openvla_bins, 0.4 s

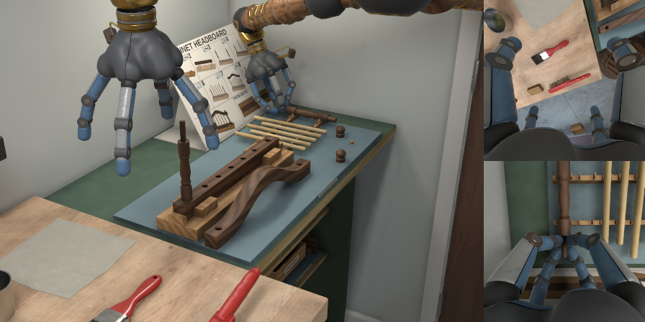R 119 -171 1999, 37 91 20, -91 40 -10, 17, tips 0 -18 179, 18 1 179, 0 19 179, -17 -1 179. L -155 -42 1054, 2 90 44, 20 -44 88, 195, tips 0 110 179, 110 0 179, 0 -110 179, -110 0 179. Base. Camera 777, -1 -90 -44

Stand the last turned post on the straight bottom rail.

133 102 111 128 128 128 16 128 128 128 128 128 128 128 128 128 128 128 128 128 128 128 128 128 128 255 128 128 128 128 128 128 128 128 128 128 128 128 128 128 128
